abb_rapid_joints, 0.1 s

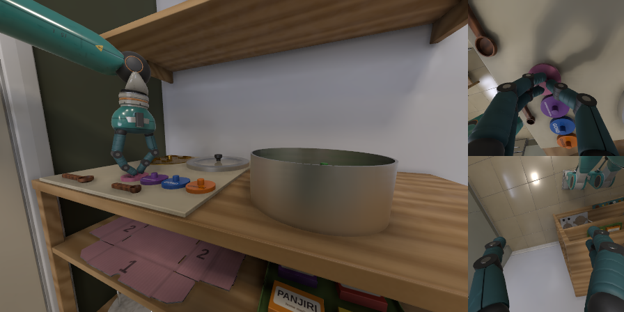R joints 128 128 -57 135 133 -111 -44, 247 -363 221, 0 1 -100, 0 100 1, 126, tips 0 -75 146, 12 74 147, -12 74 147. L joints 97 124 -80 122 -75 76 11, 345 468 32, -5 0 -100, 98 -17 -5, 0, tips 0 8 144, 12 -8 146, -12 -10 146. Torso joints 360. Base. Head 34 9. Camera 169 52 121, 82 56 -15, 57 -83 0
T_ROB_R: MoveAbsJ [128.1,128.3,-56.9,135.1,133.5,-111.1,-44.3], vmax, fine, tool0;
T_ROB_R: g_MoveTo 126.1;
T_ROB_R: Set_thumb [0.0,-74.9,145.6];
T_ROB_R: Set_index [11.5,73.6,146.7];
T_ROB_R: Set_middle [-11.5,73.6,146.7];
T_ROB_L: MoveAbsJ [97.2,123.7,-79.8,121.8,-74.7,76.2,10.5], vmax, fine, tool0;
T_ROB_L: g_MoveTo 0.1;
T_ROB_L: Set_thumb [0.0,8.5,144.4];
T_ROB_L: Set_index [11.5,-7.6,146.1];
T_ROB_L: Set_middle [-11.5,-9.7,145.9];
Set_torso [360.3];
Set_base [0.0,0.0,0.0];
Set_head [34.4,8.6];

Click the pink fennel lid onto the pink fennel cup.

T_ROB_L: MoveAbsJ [97.5,124.1,-78.9,121.6,-74.1,77.4,10.4], vmax, fine, tool0;
T_ROB_L: g_MoveTo 0.0;
T_ROB_L: Set_thumb [0.0,-5.2,137.6];
T_ROB_L: Set_index [11.5,3.5,141.0];
T_ROB_L: Set_middle [-11.5,1.9,140.9];
Set_base [0.1,-0.1,0.0];
